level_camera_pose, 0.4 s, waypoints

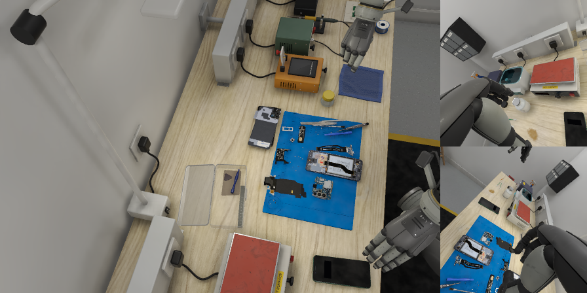R 279 772 692, 0 100 0, -46 0 -89, 17, tips 14 19 91, 14 60 92, 5 37 63, -9 34 55, -18 33 50. L 250 739 223, 0 100 0, 86 0 51, 81, tips 13 10 103, 18 -89 104, 3 -89 105, -11 -90 102, -24 -88 86. Camera 1071, -8 85 51, 100 9 0
R570693423500600500454500411017t500500500i500500500m500500500r500500500l500500500 L562685306500600500586500551081t500500500i500500500m500500500r500500500l500500500

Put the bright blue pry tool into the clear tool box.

R568697419500600500483500401012t500499500i500496500m500500499r501500500l501500500
